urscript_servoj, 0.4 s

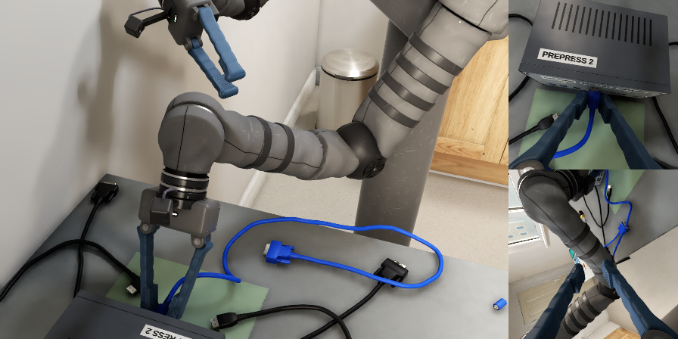R joints 47 7 -44 95 120 -97 -107, 430 167 238, -33 82 -47, 18 -44 -88, 30. L joints 25 -2 16 98 9 -116 71, 581 443 53, 29 45 -84, 84 -54 0, 18. Camera 561 919 664, -17 -76 -62, -98 22 0
servoj([0.8231, 0.1253, -0.7667, 1.6498, 2.0960, -1.6949, -1.8703]) # right
rq_move(193) # right
servoj([0.4387, -0.0348, 0.2815, 1.7088, 0.1597, -2.0223, 1.2320]) # left
rq_move(217) # left

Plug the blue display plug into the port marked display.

servoj([0.8233, 0.1249, -0.7668, 1.6486, 2.0961, -1.6950, -1.8707]) # right
servoj([0.4421, -0.0264, 0.2823, 1.6991, 0.1603, -2.0125, 1.2300]) # left
rq_move(255) # left
